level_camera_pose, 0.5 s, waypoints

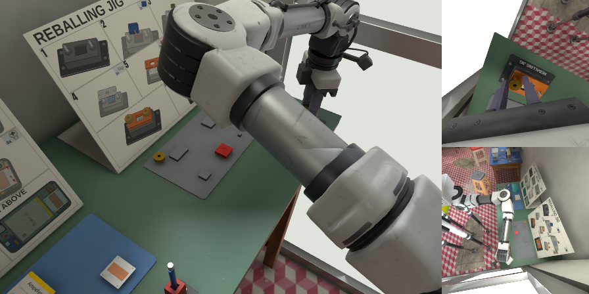R 223 497 612, -1 100 0, 11 0 -99, 30. Base. Camera 546, 2 72 69, 100 -3 0
R556624403499600500511500401030 B500500500

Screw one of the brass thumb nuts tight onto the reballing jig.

R556624403499600500535501406017
